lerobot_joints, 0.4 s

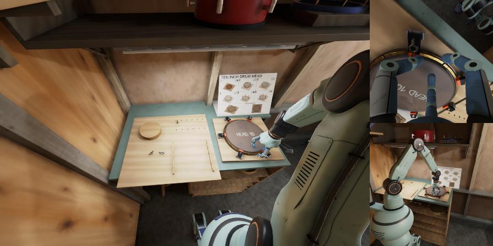R joints 35 28 115 8 31 -137, 347 -256 67, 0 0 -100, -9 100 0, 42, tips 0 -25 145, 27 15 146, -26 16 147. Torso joints 281. Base. Head -5 50. Camera 49 204 707, 64 -6 -77, -9 -100 0
{"j1.pos": 34.9, "j2.pos": 28.1, "j3.pos": 114.8, "j4.pos": 8.3, "j5.pos": 31.4, "j6.pos": -136.9, "grip.pos": 30, "thumb_x.pos": 0.0, "thumb_y.pos": -25.4, "thumb_z.pos": 145.5, "index_x.pos": 26.9, "index_y.pos": 15.1, "index_z.pos": 146.4, "middle_x.pos": -26.3, "middle_y.pos": 15.7, "middle_z.pos": 146.7, "t1.pos": 281.2, "forward.pos": 0.0, "left.pos": 0.0, "turn_left.pos": 0.0, "pan.pos": -5.0, "tilt.pos": 50.0}

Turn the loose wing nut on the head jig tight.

{"j1.pos": 37.3, "j2.pos": 29.8, "j3.pos": 111.7, "j4.pos": 8.6, "j5.pos": 33.0, "j6.pos": -139.6, "grip.pos": 31, "thumb_x.pos": 0.0, "thumb_y.pos": -27.9, "thumb_z.pos": 146.5, "index_x.pos": 24.4, "index_y.pos": 14.2, "index_z.pos": 146.4, "middle_x.pos": -24.4, "middle_y.pos": 14.3, "middle_z.pos": 146.8, "t1.pos": 281.2, "forward.pos": 0.0, "left.pos": -0.1, "turn_left.pos": 0.0, "pan.pos": -4.9, "tilt.pos": 50.0}
